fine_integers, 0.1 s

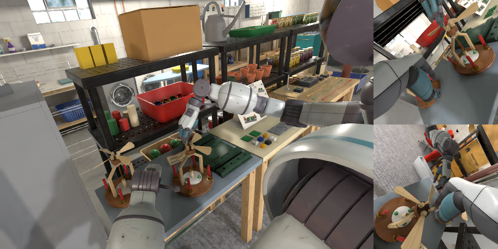R 752 70 1037, 27 13 -95, -46 89 -1, 0, tips 22 44 153, 24 71 155, 9 56 79. L 662 291 928, 33 2 -94, -85 45 -28, 16, tips 21 -33 153, 23 -84 155, 9 -54 93. Base. Camera 1 453 1546, 79 -42 -46, -52 -85 -11
75163,7004,103707,-6808,27606,931,0,2152,4373,15283,2428,7077,15470,869,5623,7892,66228,29140,92822,-14933,24136,-2255,1556,2150,-3288,15301,2305,-8363,15491,877,-5405,9302,0,0,0

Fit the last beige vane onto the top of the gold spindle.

75254,7011,103305,-6550,27722,985,0,2359,5476,14979,2645,5981,15118,868,5633,7896,66225,29134,92829,-14933,24135,-2254,1574,2173,-3295,15303,2308,-8396,15491,874,-5387,9282,-6,-2,0
